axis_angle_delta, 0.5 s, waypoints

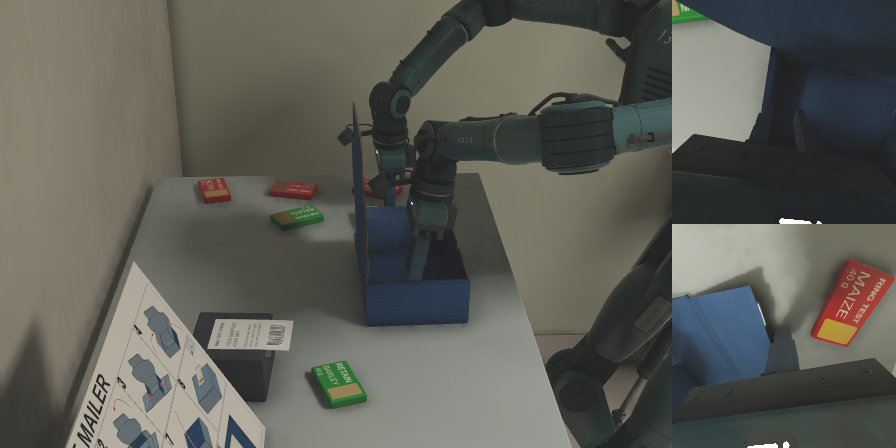R 507 -255 19, -1 -1 -100, 2 -100 1, 0. L 499 127 86, 18 11 -98, 0 -99 -11, 29. Base. Camera 650 1466 850, -2 -89 -45, -100 3 -1

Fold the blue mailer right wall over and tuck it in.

right position: 0.3 1.0 -0.5; rotation: 0.85 0.53 -0.02 0.5
left position: 0.0 0.2 -1.1; rotation: -0.95 0.31 -0.07 1.0; gripper: 2.9
base: 0.0 0.0 0.0
